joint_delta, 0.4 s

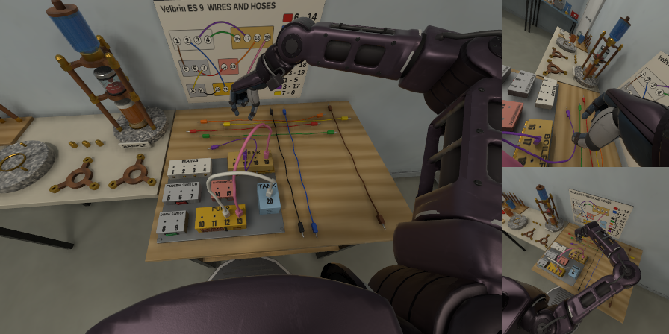R joints 103 38 -100 99 109 -50 -2, 498 -20 188, -13 7 -99, 50 87 0, 15, tips 13 20 104, 13 58 105, 6 36 62, -8 34 55, -18 33 50. Torso joints 589. Base. Head -5 57. Camera 120 -8 517, 54 -4 -84, -8 -100 0

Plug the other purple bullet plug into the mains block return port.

R533434416517345597840501t500500500i500500500m500500500r500500499l499500500 T501 B500500500 E499500
